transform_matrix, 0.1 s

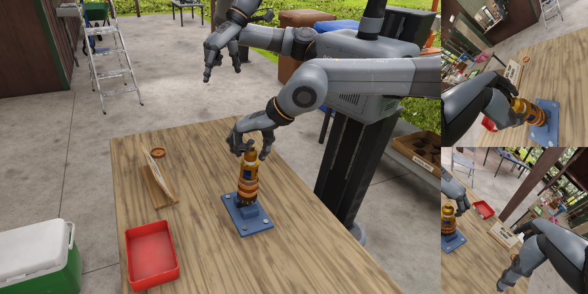R 523 -130 339, 0 0 -100, 100 0 0, 71, tips 17 -13 122, 29 105 124, 6 44 75, -13 40 67. L 583 100 219, 1 1 -100, -52 85 0, 40, tips 17 -18 124, 26 -75 125, 6 -75 124, -13 -40 67. Base. Camera 947 520 625, -44 -68 -58, -84 54 1
right matrix: 0.000 1.000 0.000 0.523 1.000 0.000 0.001 -0.130 0.001 0.000 -1.000 0.339; gripper: 0.071; thumb: 0.017 -0.013 0.122; index: 0.029 0.105 0.124; middle: 0.006 0.044 0.075; ring: -0.013 0.040 0.067
left matrix: -0.852 -0.523 0.011 0.583 -0.523 0.852 0.008 0.100 -0.014 0.001 -1.000 0.219; gripper: 0.040; thumb: 0.017 -0.018 0.124; index: 0.026 -0.075 0.125; middle: 0.006 -0.075 0.124; ring: -0.013 -0.040 0.067
base: 0.000 0.000 0.000

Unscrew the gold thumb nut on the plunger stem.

right matrix: 0.000 1.000 -0.001 0.523 1.000 0.000 0.000 -0.130 0.000 -0.001 -1.000 0.339; index: 0.029 0.105 0.123; middle: 0.006 0.043 0.075
left matrix: -0.991 -0.132 0.006 0.584 -0.132 0.991 0.007 0.102 -0.007 0.006 -1.000 0.218; thumb: 0.017 -0.019 0.124; index: 0.027 -0.076 0.125; ring: -0.013 -0.040 0.066
